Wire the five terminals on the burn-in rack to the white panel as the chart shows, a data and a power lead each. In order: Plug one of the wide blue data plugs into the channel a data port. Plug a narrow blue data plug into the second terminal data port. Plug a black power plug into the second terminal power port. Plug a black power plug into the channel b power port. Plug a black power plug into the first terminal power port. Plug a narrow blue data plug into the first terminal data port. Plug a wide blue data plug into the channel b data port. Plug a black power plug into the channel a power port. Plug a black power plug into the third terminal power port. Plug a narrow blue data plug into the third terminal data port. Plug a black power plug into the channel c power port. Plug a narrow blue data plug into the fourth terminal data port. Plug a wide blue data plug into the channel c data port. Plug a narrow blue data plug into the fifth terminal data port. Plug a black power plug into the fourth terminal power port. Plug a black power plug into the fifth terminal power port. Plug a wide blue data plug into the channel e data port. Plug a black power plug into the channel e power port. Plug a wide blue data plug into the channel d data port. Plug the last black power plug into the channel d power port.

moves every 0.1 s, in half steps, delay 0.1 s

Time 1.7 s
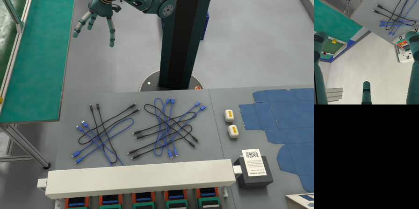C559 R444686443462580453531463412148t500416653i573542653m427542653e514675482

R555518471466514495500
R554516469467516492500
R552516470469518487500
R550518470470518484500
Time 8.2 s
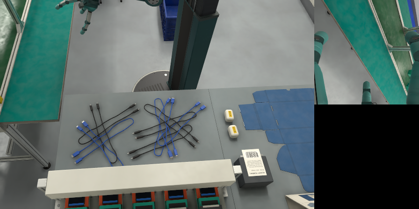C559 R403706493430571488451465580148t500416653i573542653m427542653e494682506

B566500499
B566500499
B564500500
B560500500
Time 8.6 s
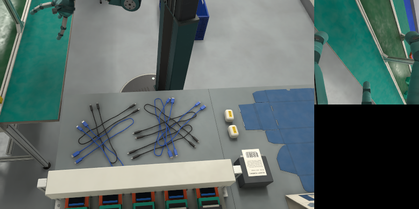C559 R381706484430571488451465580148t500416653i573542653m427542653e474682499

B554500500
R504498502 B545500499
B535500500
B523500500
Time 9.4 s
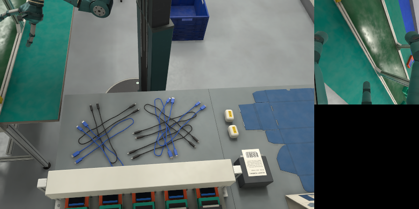C559 R353707473430571488451465580148t500416653i573542653m427542653e446682487

R500500498 B499500535
B500500545
B501500554
R500500498 B500500562
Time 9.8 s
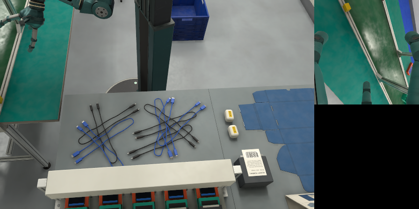C559 R356706459432571480442465574148t500416653i573542653m427542653e447682484

R502500498500498500500 B500500569
B500500574
B500500577
B500500579
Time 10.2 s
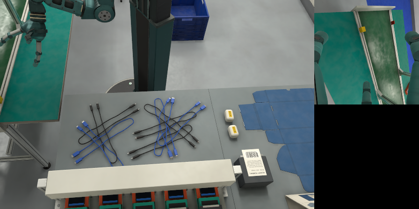C559 R366706435438571466427465559148t500416653i573542653m427542653e450682478

B500500580
B500500579
B500500577
B500500572
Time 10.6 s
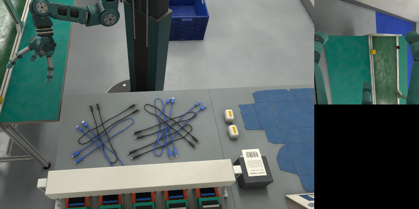C559 R383707410448571453416465541148t500416653i573542653m427542653e455682472

B500500566
B500500559
B500500551
B500500540
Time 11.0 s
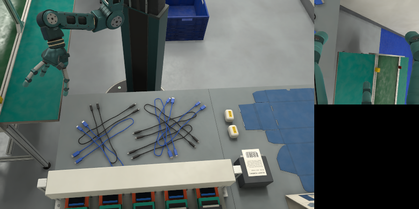C559 R401706394458571443409465524148t500416653i573542653m427542653e459682469

B500500530
R499500501 B500500519
B500500509
R497500500500502500500
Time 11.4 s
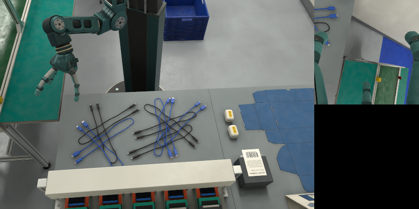C559 R409707389462571440408465516148t500416653i573542653m427542653e461682468

hold
hold
hold
E501500
E515499
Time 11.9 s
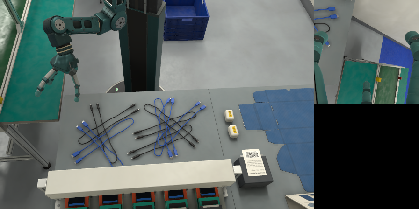C559 R409707389462571441408465517148t500416653i573542653m427542653e461682468

E543497
E577495
E608493
E626492
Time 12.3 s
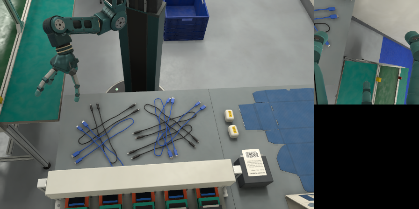C559 R409707389462571441408465517148t500416653i573542653m427542653e461682468

E630492
E617492
E590494
E554496
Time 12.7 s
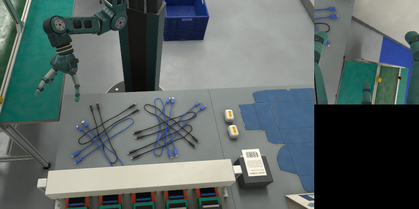C559 R409707389462571441408465517148t500416653i573542653m427542653e461682468

hold
hold
hold
hold
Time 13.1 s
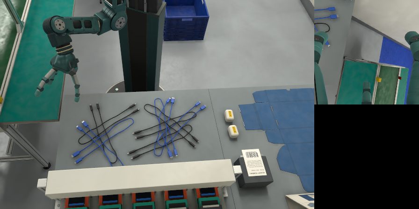C559 R409707389462571441408465517148t500416653i573542653m427542653e461682468

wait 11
R523502495t500503500i497498500m503498500
R550506489500496500500t500509500i493496500m508496500
R577510485502488498500t500512500i490494500m510494500
R594512481502480498500t500510500i491495500m509495500
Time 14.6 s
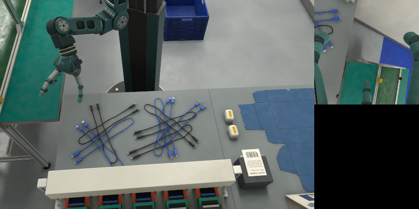C559 R416707387463571440408465515139t500422653i567539653m433539653e464682470

R602512481502474498500t500507500i491495500m509495500
R604514481505472497500t500505500i491495500m509495500
R602512481505472497500t500505500i491495500m509495500
R600514480504470499500t500506500i491495500m509495500
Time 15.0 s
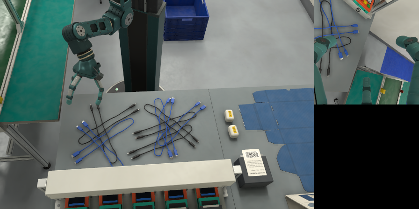C559 R438710382476573437406466497115t500432653i556532653m444532653e468682473

R600514478504470499500t500507500i490494500m510494500
R602512479505470497500t500508500i490494500m510494500
R602512479505470497500t500508500i490494500m510494500
R604512479506470499500t500508500i490494496m510494496
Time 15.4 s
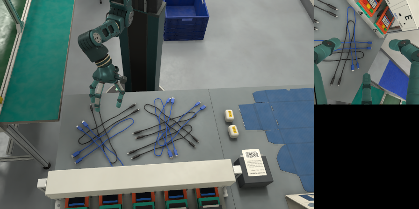C559 R460713378490576435409467476092t500441653i545526653m455526653e468682471

R602512479506470499500t500508500m506497498
R602512479506472499500t500508500m504498497
R602512479506472499500t500511497i498499497m502499497
R602512479506472499500t500504498i498499499m502499499
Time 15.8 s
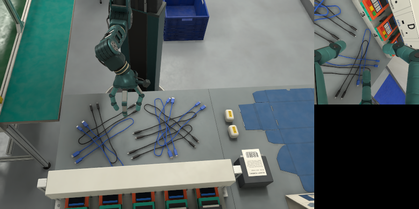C559 R483716373503579438416469456072t500451653i536521649m464521650e469682464

R602512477508472501500t500504500i493496497m508496496
R602512477510474501500t500503498i500500499m500500498
R594512479510478501500t500505499i498499499m502499499
R583510484508482501500t500509497i494497498m505497499
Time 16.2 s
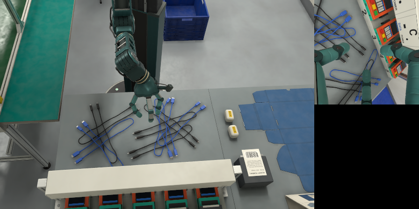C559 R505719368513582445426471439061t500458650i532519647m468519646e474679452

R567506488506486501500t500501500i501500500m499500500
R550504491504492499500t500503499i496498499m504498498
R527502494502496498500t500497498i505503501m495503501
hold
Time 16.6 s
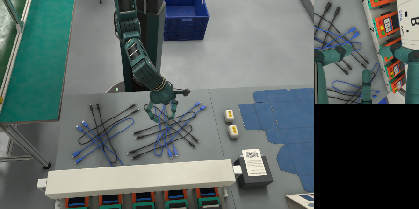C559 R518720366517585449432473432056t500462649i530518646m469518646e478677446

hold
hold
R500504500
R500514500e500514500
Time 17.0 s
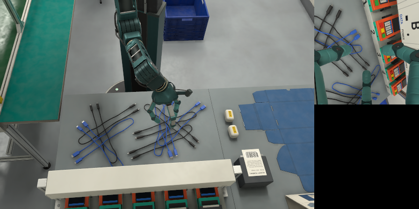C559 R519721366517585450432473431063t500460647i534520647m466520647e478677445

R500528500e500530500
R500542500e500540500
R500552500e500542502
R500548500e500542502
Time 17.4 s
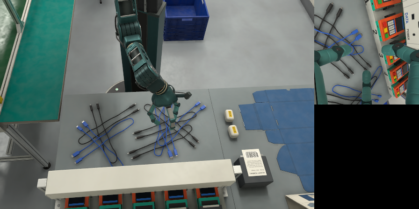C559 R519728366517585450432473431063t500460647i534520647m465520647e478684445

R500544500e500542500
R500540500e500542500
R500542500e500542500
R498540500e500542500
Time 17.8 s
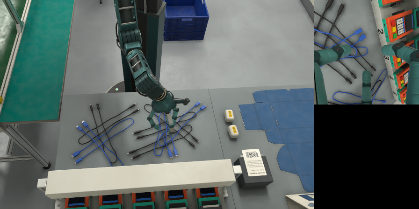C559 R519738366518585450432473431063t500460647i534520647m465520647e478693445

R498542500e500542500
R500540500e500542500
R500538500e500542500
R500528500e500542498
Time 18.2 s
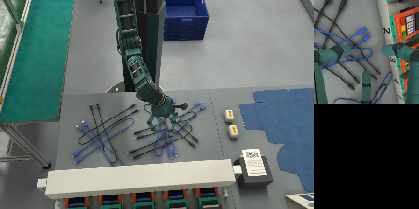C559 R519747366518585450432473431063t500460647i534520647m465520647e478702445

R500514500e500526498
hold
hold
hold
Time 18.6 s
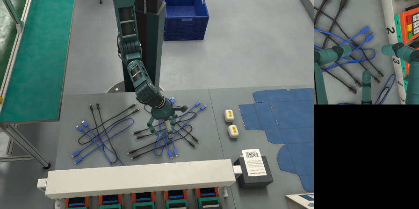C559 R519749366518585450432473431063t500460647i534520647m465520647e478705445

hold
R500516498
R499532494
R498544486500494500500
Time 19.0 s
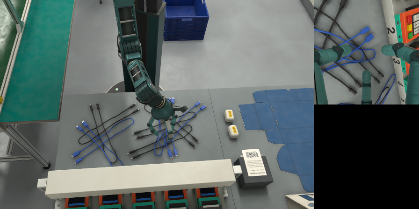C559 R519751365518585450432473431063t500460647i534520647m465520647e478705445

R499548478500488500500
R500540476500490500500
R501526480
R501512490
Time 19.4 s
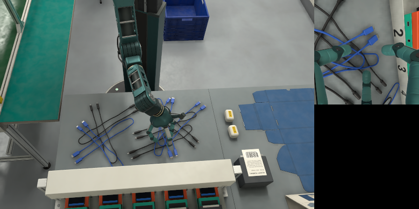C559 R519760361520585451436473428063t500460647i534520647m465520647e478704441

hold
R500500500
hold
hold
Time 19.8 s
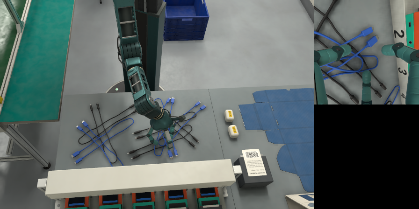C559 R519761360520585451437473427063t500460647i534520647m465520647e479703439

R500496500
R502492498502500498500
R518494490506500489500
R531496478509498479500
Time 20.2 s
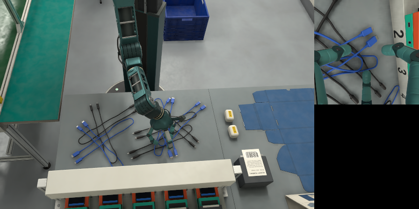C559 R519760360522585452436475427063t500460647i534520647m465520647e479702437

R539498471512498473500
R537502471512498473500
R523516483507500483500
R507528495
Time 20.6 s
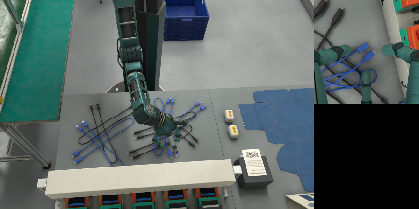C559 R527760355536584458434491425063t500460647i534520647m465520647e480697429

R488522496
R475506488
R468500485
R470500487
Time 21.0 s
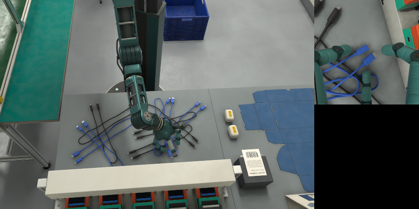C559 R525764353538583459434493425063t500460647i534520647m465520647e479694425

R481500491
R492500497
hold
hold
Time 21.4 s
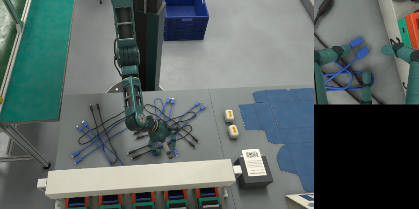C559 R521764351538583459434493425063t500460647i534520647m466520647e478693423

hold
hold
R500482500
R500468500500500502500
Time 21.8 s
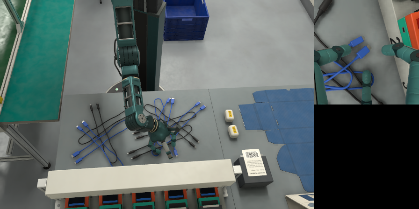C559 R521764351538583459434493425063t500460647i534520647m466520647e478693423

R497474495494498511500
R495490493491498519500
R493500491491498523500
R494500489488498525500
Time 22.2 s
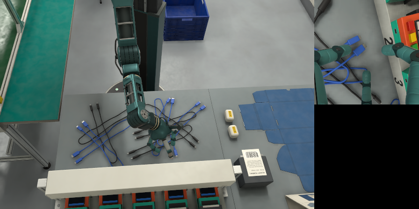C559 R520760350531584456436484425063t500460647i534520647m465520647e479695426

R492500489488498525500
R491502493491498523500
R495516495494498515500
R502528500
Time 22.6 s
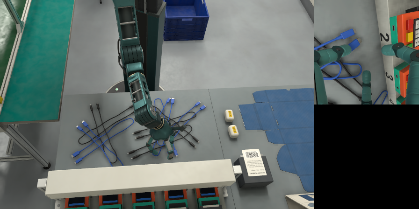C559 R518760348517585450441468426063t500460647i534520647m465520647e482695427

R513522506
R527508512
R534500517
R532498515
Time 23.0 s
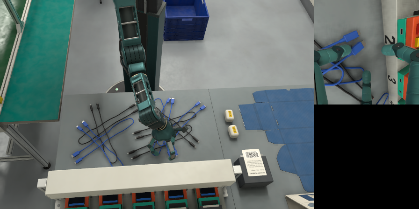C559 R522764350516585449442467426063t500460647i534520647m465520647e484696428

R519500509
hold
R500500502
hold
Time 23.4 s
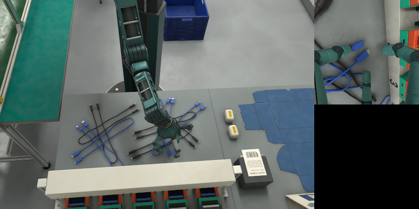C559 R525764351516585449442467426063t500460647i534520647m465520647e485696429

hold
hold
hold
R498502500t500504495i496497492m505497492
R498504500500500498500t500512489i491495490m509495489
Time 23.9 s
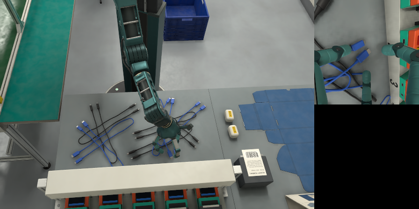C559 R525764351516585449442467426061t500461646i533519645m467519646e485696429

R496506501503498496500t500512491i490494492m510494491
R496506501503498496500t500508494i491495496m509495496
R496504499501498496500m508495499
R498504502501498496500i495497499m505497499
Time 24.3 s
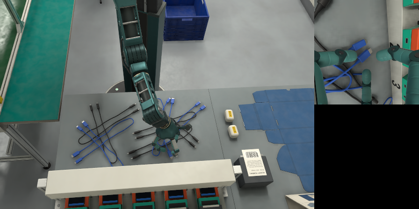C559 R524765351519585450442469425035t500473637i522513637m478513637e484696428

R498504502503498496500t500502500i495497500m505497500
R496504501t500505500
R496504501500498498500t500505500i497498500
R496506501501498496500t500505500
